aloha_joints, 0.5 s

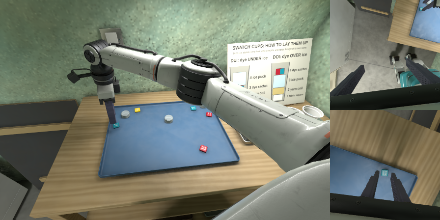R joints 84 3 -78 41 80 -89 -43, 613 -50 62, 1 8 -100, 99 -17 0, 36. L joints -8 140 42 92 -36 106 -146, 342 278 426, 0 0 -100, 0 -100 0, 128. Torso joints 377. Base. Head -28 43. Camera 143 -39 491, 65 -34 -68, -47 -88 0
[-0.148, 2.449, 0.736, 1.611, -0.633, 1.857, -2.540, 1.00, 1.460, 0.044, -1.366, 0.709, 1.402, -1.559, -0.748, 0.28, 0.377, 0.000, 0.000, 0.000, -0.489, 0.751]

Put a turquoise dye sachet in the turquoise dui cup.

[-0.147, 2.448, 0.735, 1.611, -0.633, 1.858, -2.540, 1.00, 1.415, 0.050, -1.370, 0.705, 1.385, -1.517, -0.815, 0.28, 0.377, 0.000, 0.000, 0.000, -0.488, 0.751]
